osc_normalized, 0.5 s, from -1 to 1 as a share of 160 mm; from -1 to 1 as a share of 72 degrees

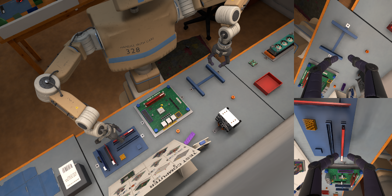R 415 -286 875, -7 33 -94, -98 -19 0, 22, tips 0 -20 146, 0 19 147. L 310 329 991, 0 0 -100, 71 71 0, 24, tips 0 21 146, 0 -20 146. Base. Camera 794 -205 1866, -46 11 -88, 39 92 -8

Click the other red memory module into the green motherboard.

[0.001, 0.012, -0.002, 0.000, 0.000, 0.000, 0.66, 0.000, 0.000, 0.000, 0.000, 0.000, 0.000, 0.000, 0.000, 0.000, 0.000, 0.000, 0.000, 0.61, 0.000, 0.000, 0.000, 0.000, 0.000, 0.000, 0.000, 0.000, 0.000]
